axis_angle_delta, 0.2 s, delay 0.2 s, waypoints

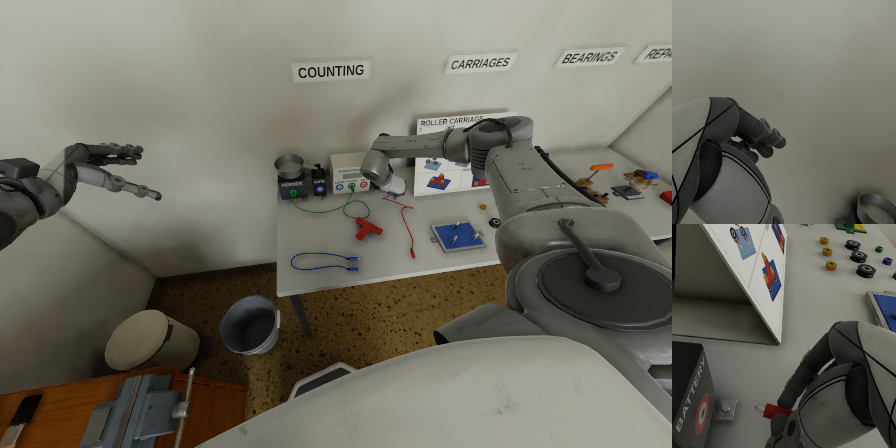R 674 -480 47, 42 -9 -90, -47 -87 -13, 0, tips 18 40 122, 19 61 123, 7 48 67, -11 47 60. L 617 198 388, 36 -69 -63, -93 -27 -24, 104, tips 9 10 133, 25 -112 135, 7 -113 135, -11 -113 131. Base. Camera 127 -28 678, 58 -23 -78, -37 -93 0

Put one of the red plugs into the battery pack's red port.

right position: 1.2 -0.3 -0.5; rotation: 0.04 -0.07 1.00 7.7; thumb: 0.1 1.1 -0.5; index: 0.2 -1.1 -0.5; middle: 0.0 0.0 0.0; ring: 0.0 0.0 0.0
left position: 0.0 0.0 0.0; rotation: -0.14 -0.99 0.08 0.1
base: 0.0 0.0 0.0
